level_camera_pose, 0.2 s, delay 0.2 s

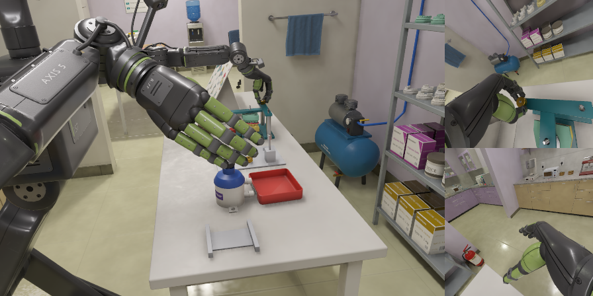R 7 168 445, 70 66 27, 36 0 -93, 96, tips 15 -12 123, 21 106 124, 4 106 125, -13 107 122, -28 104 102. L 138 378 1295, 0 100 1, -80 1 -60, 17, tips 16 -29 124, 25 -61 125, 5 -61 125, -10 -43 56, -22 -42 51. Base. Camera 497, -2 41 91, 100 6 0
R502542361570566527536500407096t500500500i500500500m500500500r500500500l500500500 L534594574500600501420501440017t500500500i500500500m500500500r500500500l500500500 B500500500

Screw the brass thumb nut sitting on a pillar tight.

R502542361570565528536500407096 L534594574500600501419501441035t499510500i500488500m498487500r500502503l500501503
